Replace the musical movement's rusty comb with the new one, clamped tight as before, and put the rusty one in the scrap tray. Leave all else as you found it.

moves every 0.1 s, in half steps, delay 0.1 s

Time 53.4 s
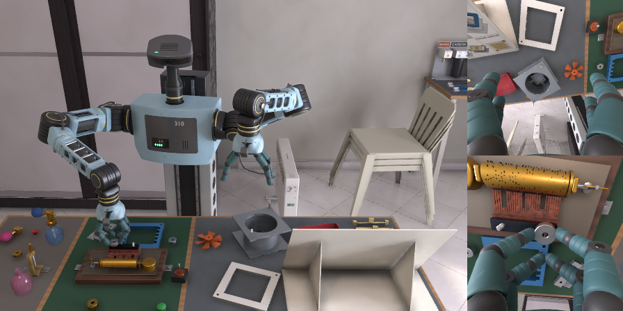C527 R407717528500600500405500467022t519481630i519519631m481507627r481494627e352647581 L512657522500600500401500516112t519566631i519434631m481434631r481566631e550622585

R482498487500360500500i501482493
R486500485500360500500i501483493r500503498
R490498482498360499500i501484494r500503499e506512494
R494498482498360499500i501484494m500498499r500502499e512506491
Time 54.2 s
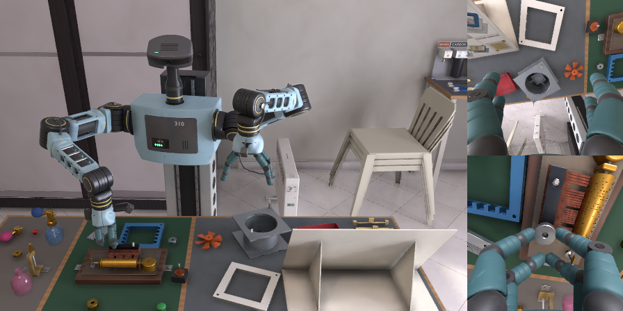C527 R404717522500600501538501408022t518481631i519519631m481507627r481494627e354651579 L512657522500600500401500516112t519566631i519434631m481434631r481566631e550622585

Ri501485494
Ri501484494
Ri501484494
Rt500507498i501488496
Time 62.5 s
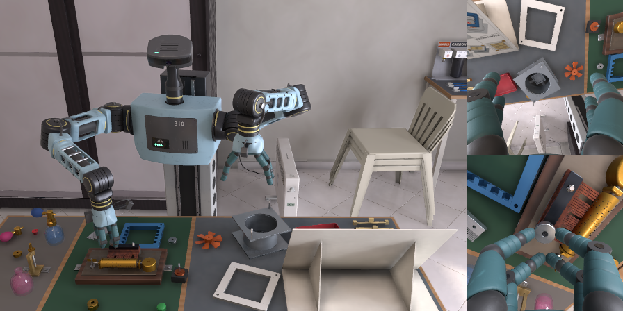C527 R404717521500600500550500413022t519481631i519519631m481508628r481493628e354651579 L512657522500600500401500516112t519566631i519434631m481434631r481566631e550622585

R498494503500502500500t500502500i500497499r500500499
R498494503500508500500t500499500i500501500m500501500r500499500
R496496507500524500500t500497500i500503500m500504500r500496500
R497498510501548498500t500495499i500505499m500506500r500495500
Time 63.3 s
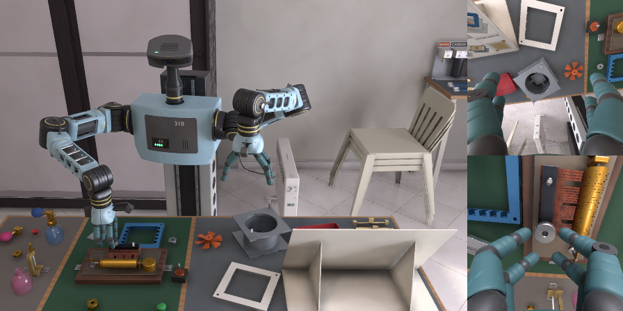C527 R404716524500600500490500400034t519475631i519525631m481520630r481480630e352650580 L512657522500600500401500516112t519566631i519434631m481434631r481566631e550622585

R507502523500638500500m500504501r500496501e498486503
R511502521500638500500e502488501
R515502518500638500500e505490499
R518500513500638500500m500501500r500499500e512488496
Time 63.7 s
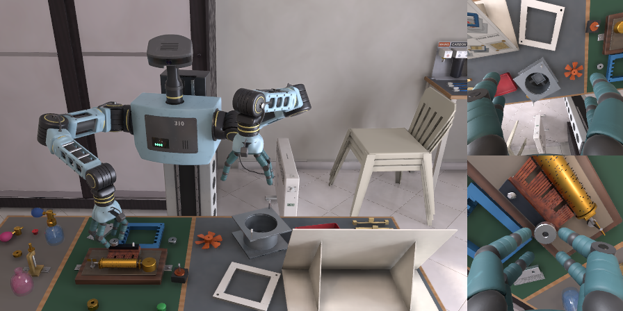C527 R405717527500600500421500439033t519475631i519525632m481523631r481477631e352647581 L512657522500600500401500516112t519566631i519434631m481434631r481566631e550622585

R520500510500638500500e515488495
R520498505500638500500
R521498501500638500500
R520500498498638499500
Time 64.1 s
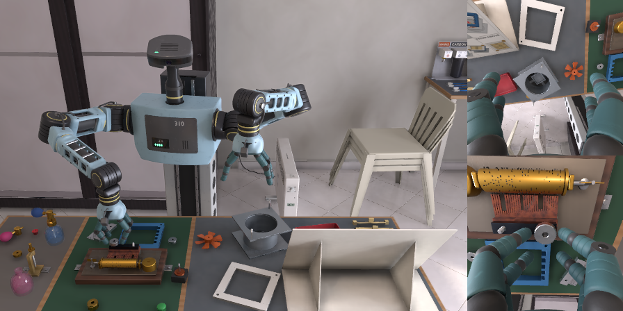C527 R409717528500600500401500517033t519475631i519525632m481524631r481476631e355645580 L512657522500600500401500516112t519566631i519434631m481434631r481566631e550622585

R519500493498638499500
R516498489498638499500e528488489
R514498485501638498500e530486490
R509498485500638500500
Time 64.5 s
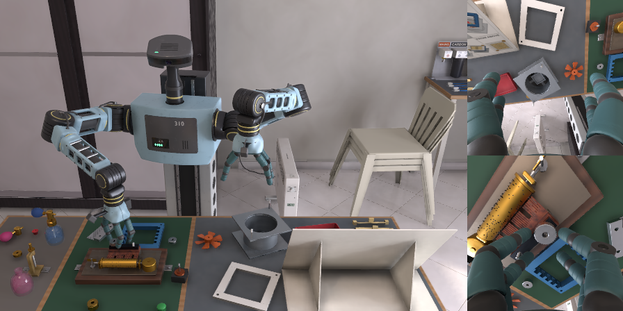C527 R412717526500600500445500584033t519475631i519525632m481524631r481476631e359643578 L512657522500600500401500516112t519566631i519434631m481434631r481566631e550622585

R506500483500638500500
R501498482500630500500
R498498487500592500500
hold
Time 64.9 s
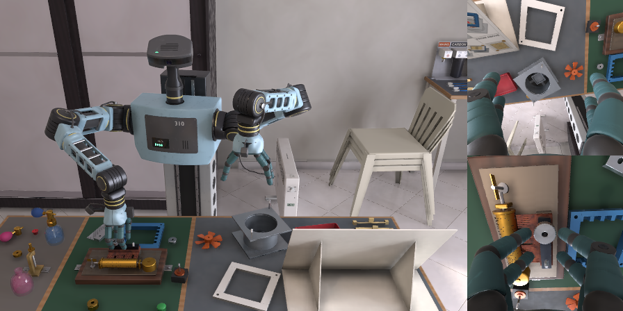C527 R413717523500600500521500598033t519475631i519525632m481524631r481476631e362641577 L512657522500600500401500516112t519566631i519434631m481434631r481566631e550622585

R497500501498516499500
hold
hold
R499498502
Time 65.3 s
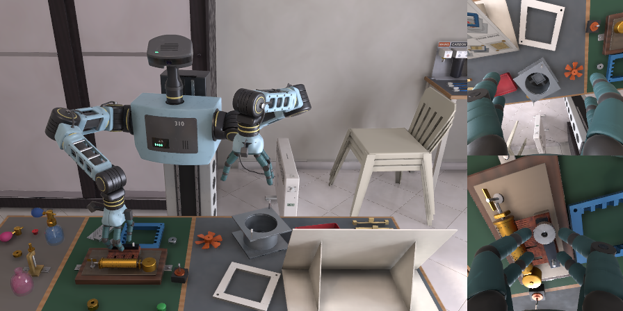C527 R413717523500600500524500597033t519475631i519525632m481524631r481476631e362641577 L512657522500600500401500516112t519566631i519434631m481434631r481566631e550622585

Rt499505500i500494500m500495500r500505500
hold
Rt500505500i500494499m500495500r500505500
Rt500501500r500502500
Rt500507498i500488496m500490497r500510497
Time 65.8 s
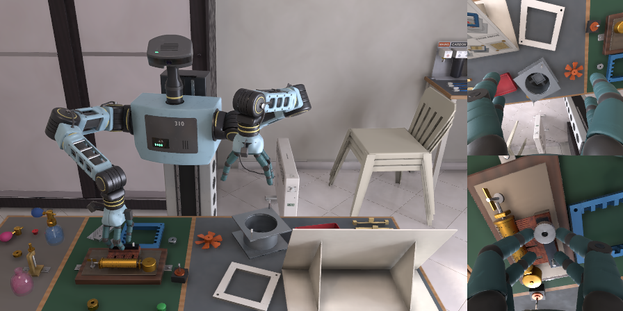C527 R413717522500600500524500597025t519479631i519520632m481519631r481481631e362641577 L512657522500600500401500516112t519566631i519434631m481434631r481566631e550622585

Rt500513495i500480492m500482493r500518493
R498500503500492500500t500516493i500475489m500479490r500521490
R499498509500456500500t500515494r500515493
R499498518500416500500t500516494i500474489m500490495r500510495
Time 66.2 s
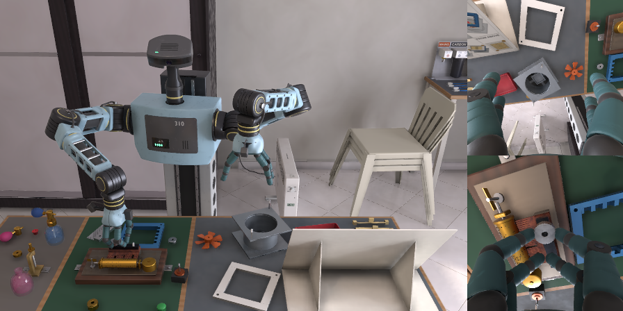C527 R413717523500600500522500598021t519481630i519519631m481506626r481494626e362642577 L512657522500600500401500516112t519566631i519434631m481434631r481566631e550622585

R497498521500386500500
R494498522500374500500
R489498522500370500500e482506506
R486498520500370500500
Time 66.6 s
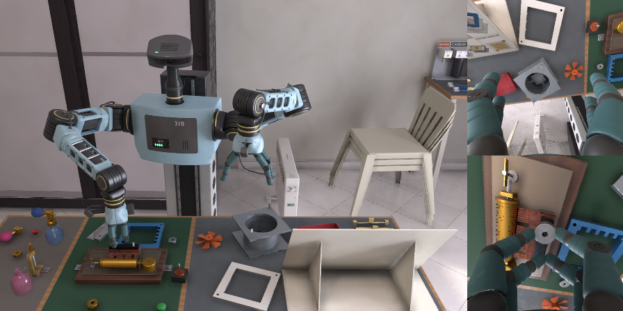C527 R413717526500600500458500591021t519481630i519519631m481506626r481494626e359643578 L512657522500600500401500516112t519566631i519434631m481434631r481566631e550622585

R483496516498370499500t500515495i500475489m500491496r500509496
R481494512498370499500
R479492508498370499500i500476489m500492496r500508496
R478492505499376502500t500514495i500477491m500493497r500507497
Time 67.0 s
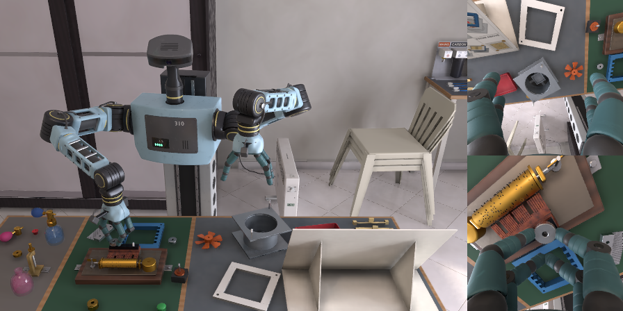C527 R409717528501600500403501526021t519481631i519519631m481506626r481494626e354645580 L512657522500600500401500516112t519566631i519434631m481434631r481566631e550622585

R485492502499412502500t500512496i500479492m500495498r500505498
Ri500481493m500496499r500504499
Rt500511497i500482493m500497499r500503499
Rt500510497i500484494m500499500r500501500
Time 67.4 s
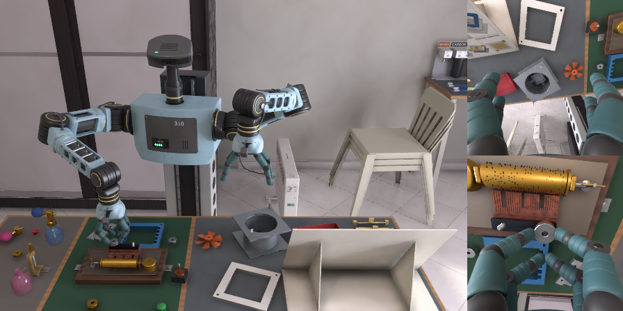C527 R408717528500600500401500488021t519481631i519519632m481506627r481494627e353646580 L512657522500600500401500516112t519566631i519434631m481434631r481566631e550622585

Rt500508497i500486495m500501500r500499500
R499494502498492499500t500506498i500490496m500504501r500496501
R493498500498456499500t500505499i500492498m500505502r500494502
R486502496498414499500e495506501
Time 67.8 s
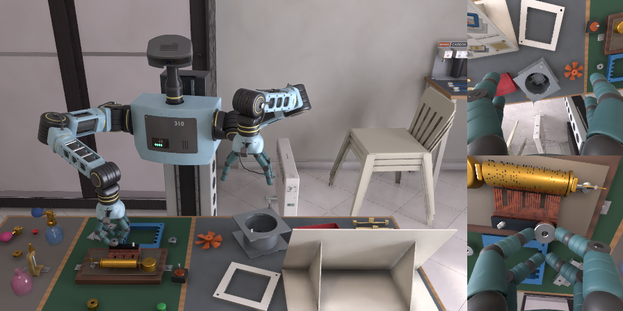C527 R407717528500600500402500481023t519480631i519519632m481509628r481490628e353646580 L512657522500600500401500516112t519566631i519434631m481434631r481566631e550622585

R483502494500382500500t500507498i500487496m500499500r500501500
R483502490500370500500m500498499
R485500486500366500500i500489496m500499499r500502499
R489500484500366500500t500506498i500490496m500501500r500499500
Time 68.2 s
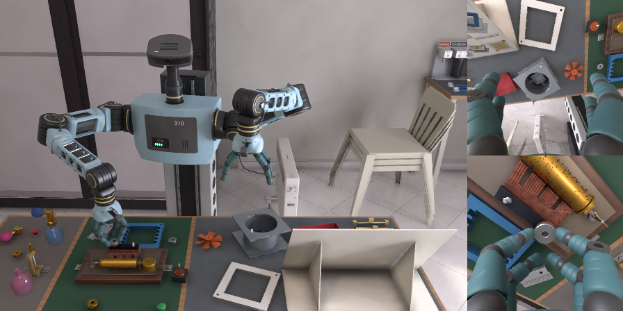C527 R404717526500600501439501421022t519481631i519519632m481509628r481490628e352648581 L511657522500600500401500516112t519566631i519434631m481434631r481566631e550622585

R493498481500366500500t500505499i500491497m500503501r500498501
R497496482500366500500i500490497m500501501
R501494482498366499500t500508498i500487496m500498500r500502500e515504490
R503492483498374499500m500497499
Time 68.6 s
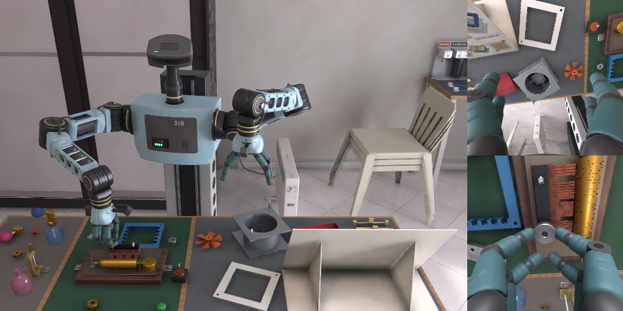C527 R404717523500600501514501401022t519480631i519519631m481511629r481489629e353650579 L512657522500600500401500516112t519566631i519434631m481434631r481566631e550622585

R504494489498410499500t500507497i501489496m500499499r500501499
Rt500505498i501491497m500502500r500498500
Rt500504499i501493498m500504501r500496501
Rt500505499i501491497m500502501r500498501
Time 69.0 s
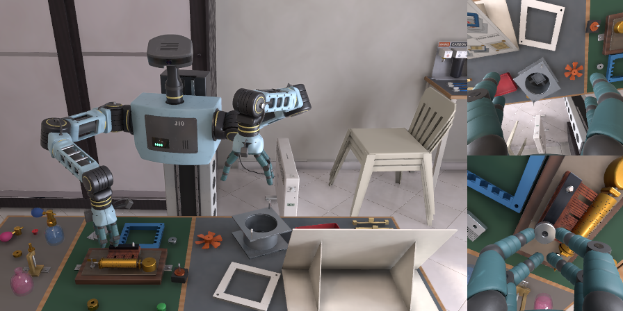C527 R404716521500600500551500414022t518480631i519519631m481511628r481489629e354650579 L512657522500600500401500516112t519566631i519434631m481434631r481566631e550622585

Rt500509497i501486495m500496498r500504498
Rt500508497i500487496r500506498
R498498503500502500500t500503499i500496499m500499499r500501499
R498498503500506500500t500498500i500501500m500504501r500496501
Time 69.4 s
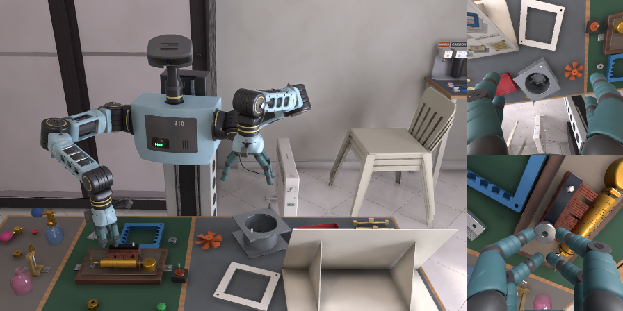C527 R404716521500600500551500414022t518481631i519519632m481508627r481492628e354650579 L512657522500600500401500516112t519566631i519434631m481434631r481566631e550622585

R496500507500524500500t500496501i500503500m500507502r500493502
R495502509500548500500t500494500i500505499m500508501r500492501
R496502514500580500500i500504500m500506501
R496504519500604500500t500499500i500503500m500507501r500493501
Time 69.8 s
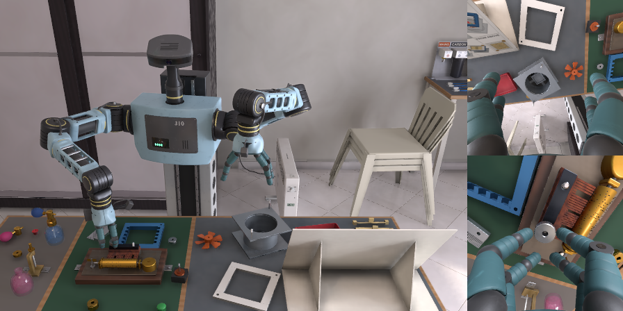C527 R404716522500600500529500404032t518475631i519524631m481516629r481484629e353650579 L512657522500600500401500516112t519566631i519434631m481434631r481566631e550622585

R498502522500620500500m500507502r500493502
R500502523500626500500m500506502r500494502e495488504
R505500522500630500500m500504501
R509500520500630500500m500503501r500497501
